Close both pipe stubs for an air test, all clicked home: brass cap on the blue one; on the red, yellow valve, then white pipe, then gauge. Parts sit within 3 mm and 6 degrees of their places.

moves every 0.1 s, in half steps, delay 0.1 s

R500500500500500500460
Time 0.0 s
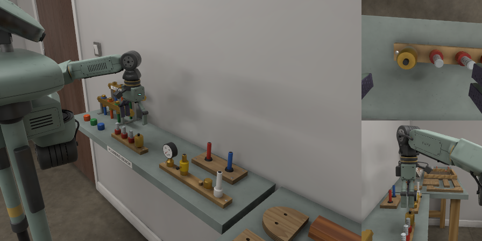C522 R451604505500600500428500569120e363564507

R507498492500504500460
R517494479501512498460
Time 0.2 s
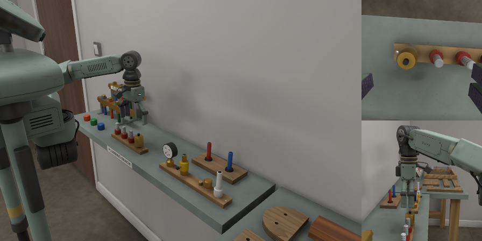C522 R451604505500600500428500570117e363564507

R533490462500522496460
R545486447500530494460
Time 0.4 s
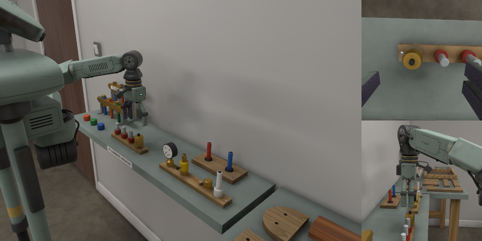C522 R453603502501600500432500573103e364564508

R555482438501536492460
R557482435501538492460e556488516
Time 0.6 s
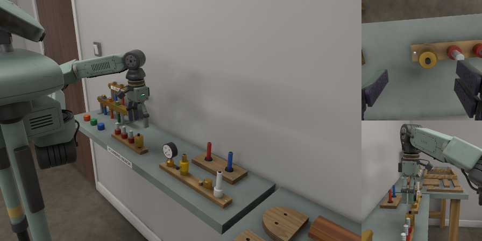C522 R458601496503600500441502581085e369564509

R557484435501538492464e559488513
R557486435499538491500e563494515
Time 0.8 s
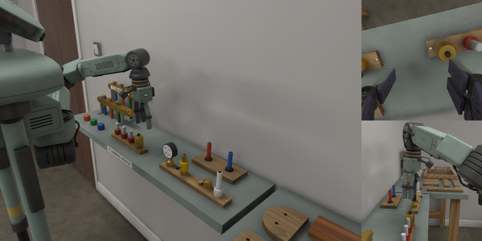C522 R464600489506600500453503588066e375562511

R559488433499538491500e568496514
R559492433499536491500e571494511
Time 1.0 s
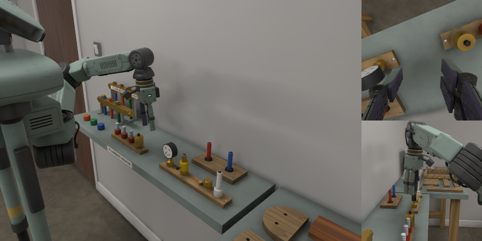C522 R469598484508600500463503593053e381561513

R560496432501538492500e574494509
R560500432501536492500e581504509
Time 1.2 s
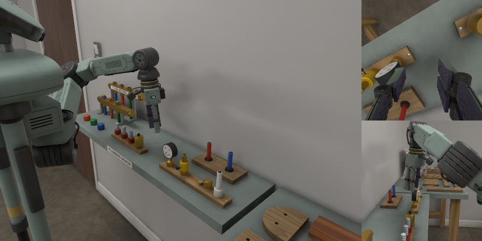C522 R477597475512599498479504598044e389561514

R561504430499536491500e595528515
R562508428499538491500e599534512
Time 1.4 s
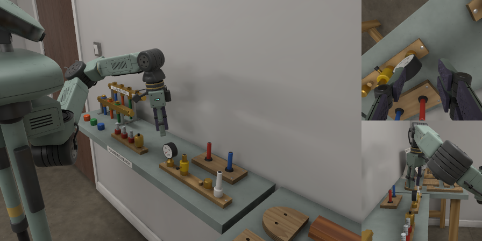C522 R483597468514599497493504600044e398560515

R561510430499538491500e591520500
R562510428501538492500e584506491
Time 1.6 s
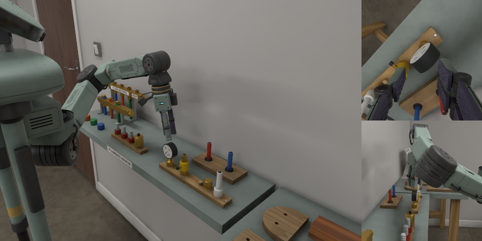C522 R490598460516599495507504600044e408564516

R561510430501536492500e580502485
R562512428501538492500
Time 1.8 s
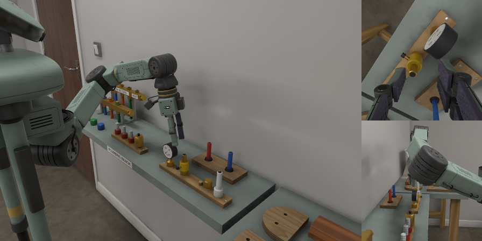C522 R496599453518598493521503598044e417565515

R561510430499538491500e589528482
R560510432499536491500e592542481
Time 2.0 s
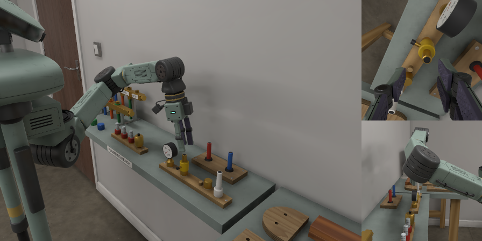C522 R502601445519598491534502594044e427565513

R552510441499530491500e578534478
R538508455500522494500
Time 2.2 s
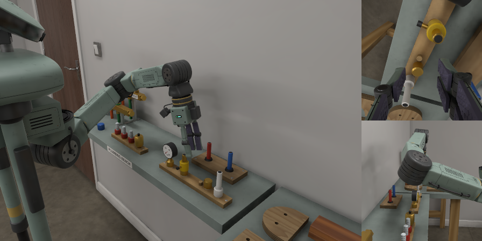C522 R509602438521597488546501589044e437569510

R521502474500514496500
hold
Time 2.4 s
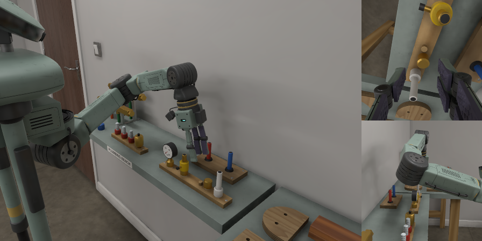C522 R512602434521597487552500585044e443571508

hold
hold
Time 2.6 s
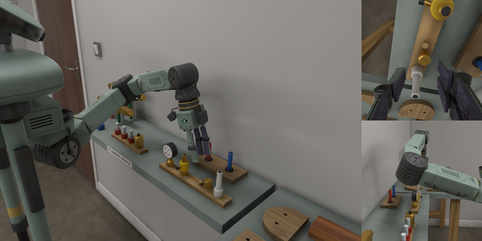C522 R513602433522597486554500584044e444571507

R500502500
R507516499
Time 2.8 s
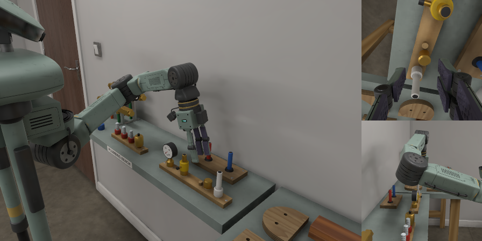C522 R513602433522597486554500584044e444571508

R514534497
R521558496
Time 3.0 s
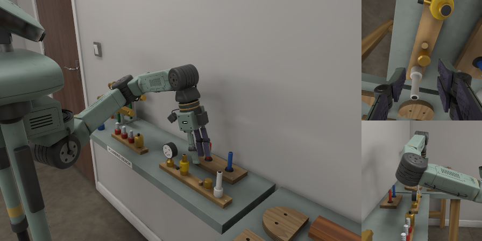C522 R513603433522597486553500585044e444572508

R526574493
R523580490
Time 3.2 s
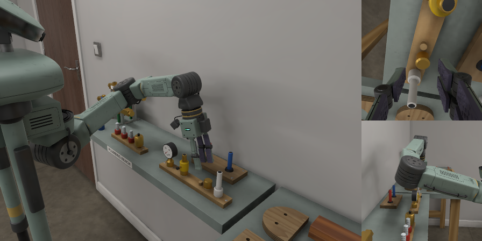C522 R516611433522597486553500585044e446574508

R517572490
R512552492
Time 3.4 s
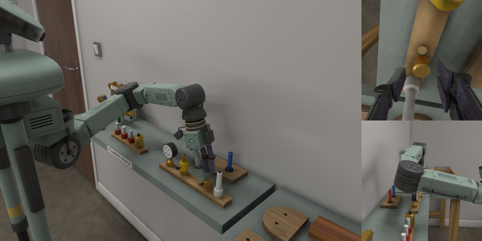C522 R519620431522597486554500584044e448578508

R509536495
R503518497
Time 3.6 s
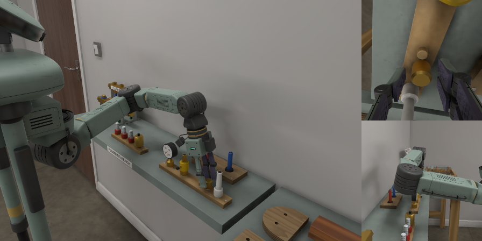C522 R520625431522597486554500584044e449581508

hold
R500500500
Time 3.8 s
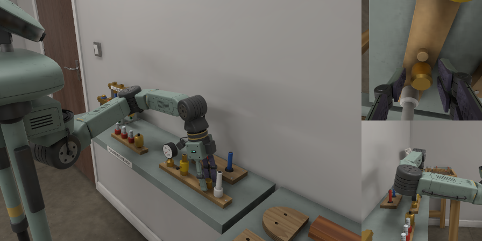C522 R520626430522597486554500584044e449582507

hold
R500500500500500500460
R500500500500500500460
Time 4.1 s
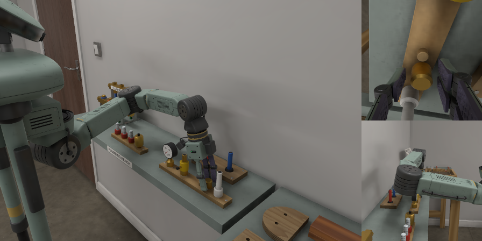C522 R520626430522597486553500585044e449582507

R500500500500500500460
R500500500500500500462
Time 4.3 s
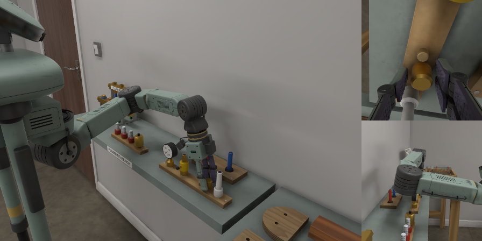C522 R520626430522597486553500584035e449582507

hold
hold
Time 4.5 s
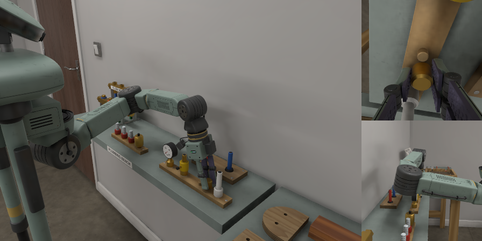C522 R520626430522597486554500584027e449582507

hold
hold
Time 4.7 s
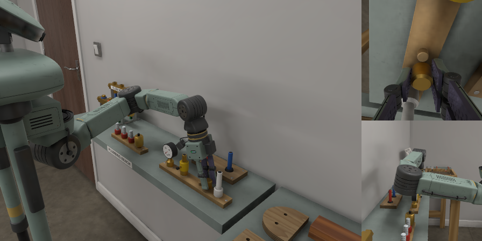C522 R520626430522597486554500584027e449582507

R500496500
R500478500
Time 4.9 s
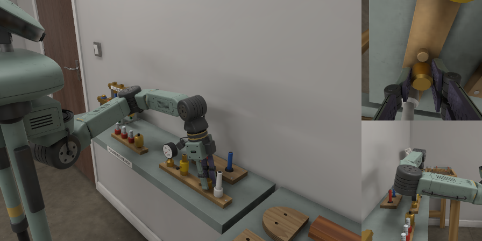C522 R520626430522597486554500584026e449582507

R501456503
R509430510
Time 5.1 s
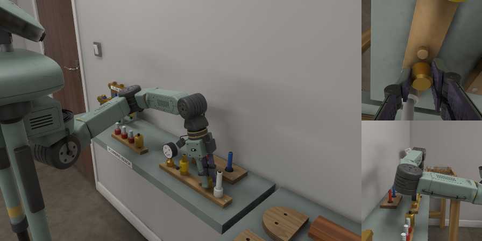C522 R520623431522597486553500585026e449581507

R515418517500496500500
R517436518500482500500
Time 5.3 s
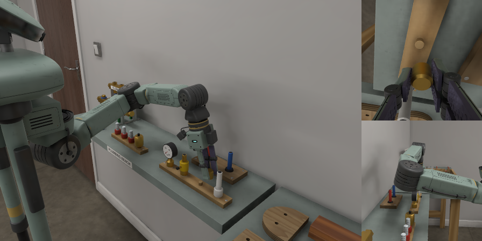C522 R521615432522597486553500585026e449578507

R516464515500470500500
R516482515500464500500
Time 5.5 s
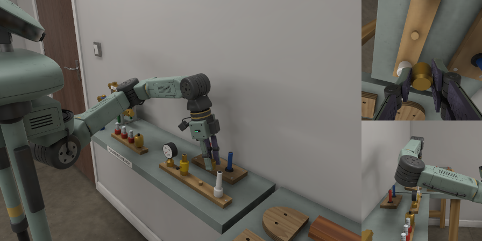C522 R523609434523597488546500589026e449574505

R517486518500462500500
R518486520501462498500
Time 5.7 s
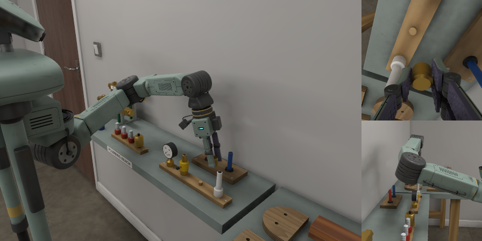C522 R524608435524597491534501594026e449571504

R519488523501462498500
R521490523500462500500
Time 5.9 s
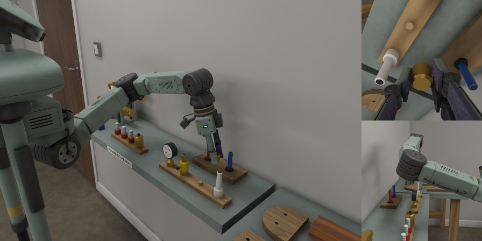C522 R526607437525597494524500597026e449569504

R521492523500462500500
R521492523500462500500
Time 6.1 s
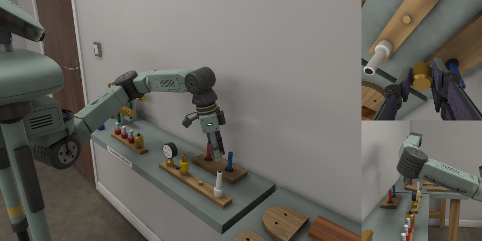C522 R529605440526597498507500600026e449566503

R521492523500464500500e511496489
R523492524500464500500e519510490
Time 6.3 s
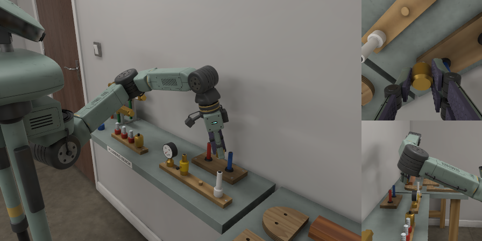C522 R531604443526597502492500600026e449564501

R523494524501462498500e517506490
R523492524501462498500
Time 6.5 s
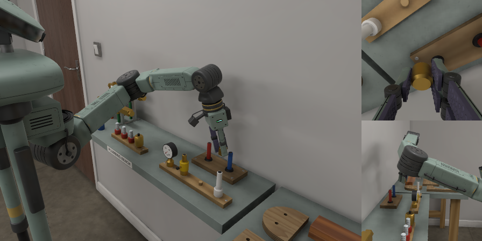C522 R533604445525597505479501598026e451565500

R520492525500464500500
R520492525500464500500
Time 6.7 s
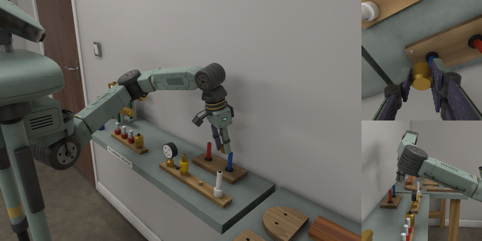C522 R536603448525596509466500594026e452565499

R523492524500462500500
R523492524502462501500
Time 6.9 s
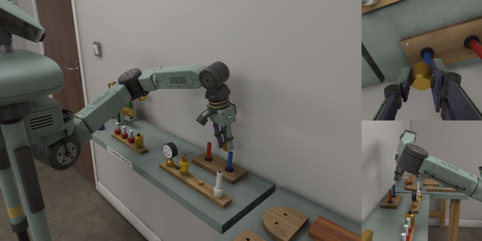C522 R537602450524597511457501590026e453563498

R521492523502464501500
R517494518501472498500
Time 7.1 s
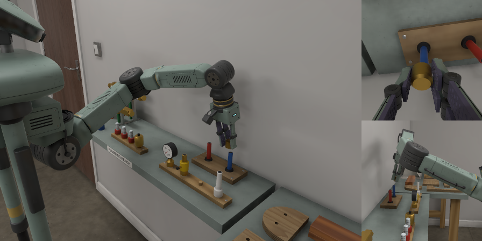C522 R540601453521597515441500581026e455562495

R510496513501482498500
hold
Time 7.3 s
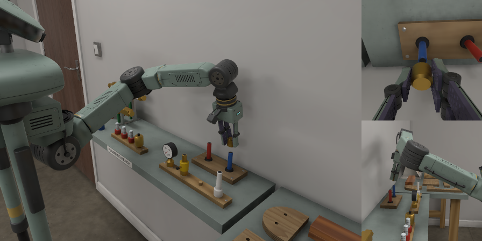C522 R542601455520596517434500575026e456561494

R502498501500498500500
R500500500
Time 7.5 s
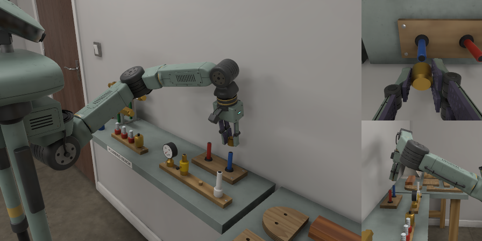C522 R542601455520596518433500574026e456561493

hold
R500502500
R500516500
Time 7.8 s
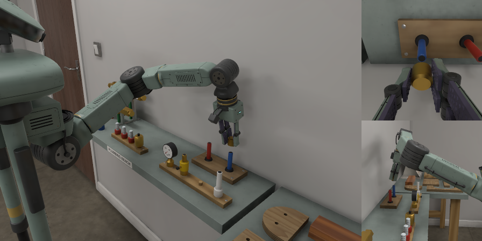C522 R542601455520596518433500574026e456561493

R500530500
R502536501
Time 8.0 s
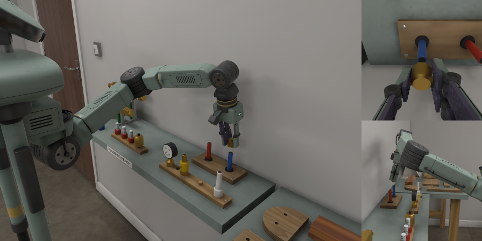C522 R542602455520596518433500574026e456561494

R500532500
R500530500
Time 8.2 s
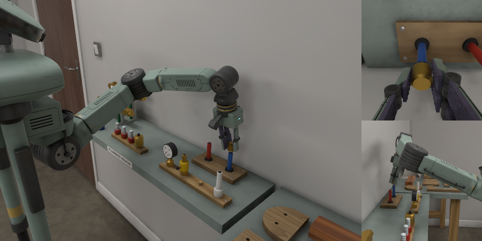C522 R542607455520596518433500574026e457563494

R500530500
R502534501
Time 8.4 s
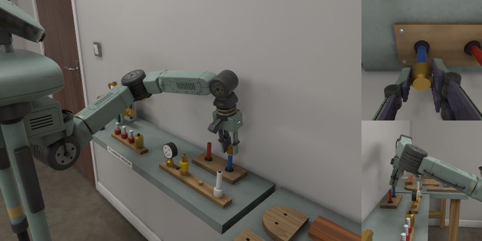C522 R542610455519596518433500574026e457564495

R502538501497498501500
R504536502
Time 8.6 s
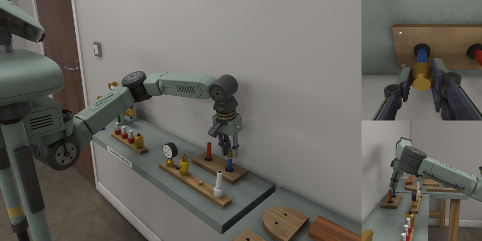C522 R542613455519596518433500574026e457566496

R505542504497500503500
R505544504
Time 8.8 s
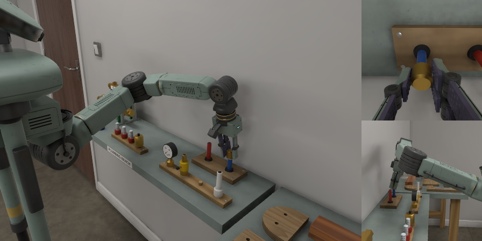C522 R542613455520596518432500574026e457566496

hold
hold
R504532502
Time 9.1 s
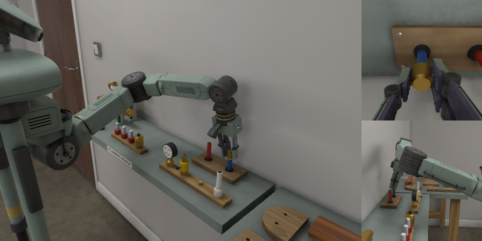C522 R542613455520597517433501574026e457566496

R504518502499500502500
R502506501
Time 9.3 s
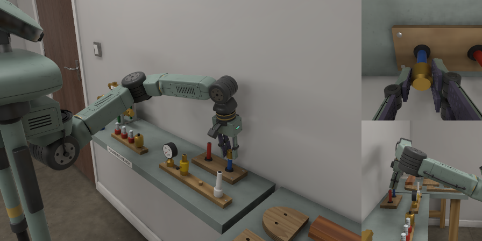C522 R542613455520597517433500574026e457566496

R501498498500500500500
R501494498
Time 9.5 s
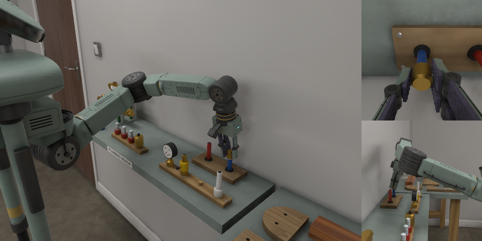C522 R542613455520597517433500574026e457566496

hold
hold
R501494498500500500520
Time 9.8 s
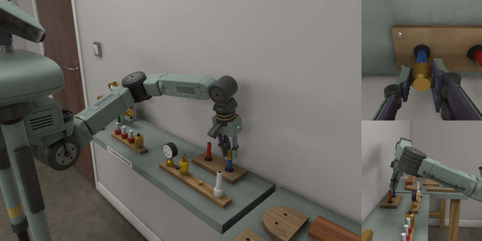C522 R542613455520597517433500574026e457566496

hold
hold
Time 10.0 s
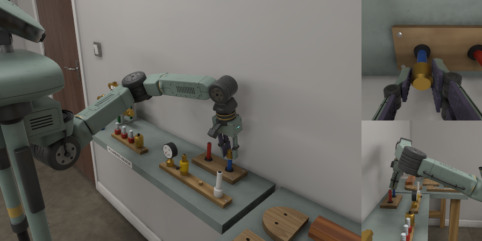C522 R542613455520596517433501574030e457566496

hold
hold
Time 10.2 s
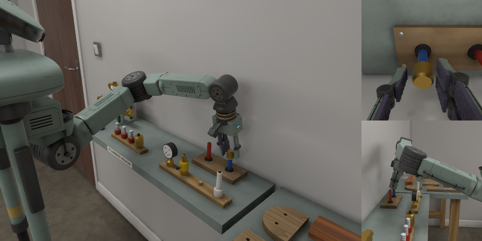C522 R542612455520597517433500574044e457566496

hold
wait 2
R489490491
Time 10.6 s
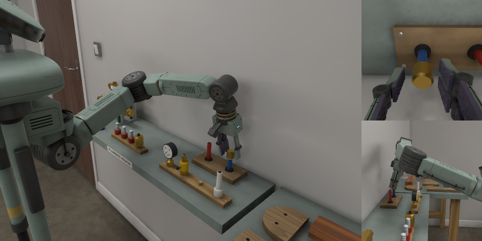C522 R542612455520597517433500574046e457566496

R476476479
R454462469
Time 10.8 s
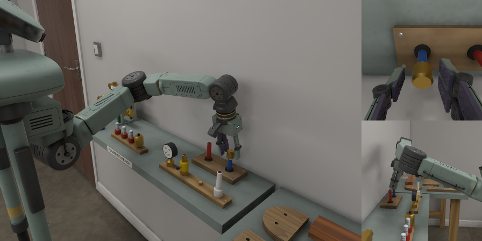C522 R541612454519597517433500574047e457565496

R434458465
R416464468503498499500
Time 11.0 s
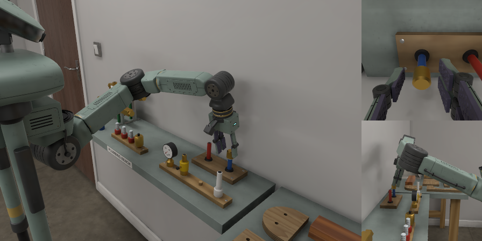C522 R537608451520596517433500574046e455563496

R406474477503498499500
R399482483503498499500
